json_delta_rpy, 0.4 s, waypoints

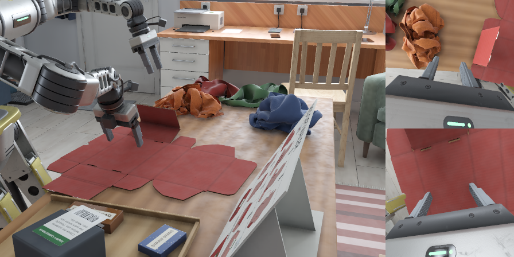R 360 7 53, 15 34 -93, 91 -41 0, 90. L 416 339 185, 35 -8 -93, -39 -92 -6, 51. Base. Camera 579 -1168 534, -2 93 -35, 100 2 1

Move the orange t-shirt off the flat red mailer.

{"right": {"position": {"x": -0.1, "y": 0.1, "z": 0.1}}, "left": {"position": {"x": -17.9, "y": -18.4, "z": 7.1}, "rotation": {"roll": -0.2, "pitch": -1.1, "yaw": -0.8}}}
